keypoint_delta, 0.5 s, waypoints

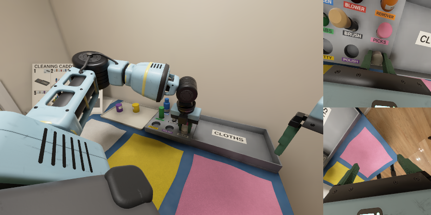R 284 204 131, 0 100 0, 57 0 -82, 110. L 105 360 434, 9 98 19, 90 0 -44, 29. Base. Head 55 30. Camera 408, 0 50 87, 100 0 0

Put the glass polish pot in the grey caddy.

L500500500515500493485500508 E500500
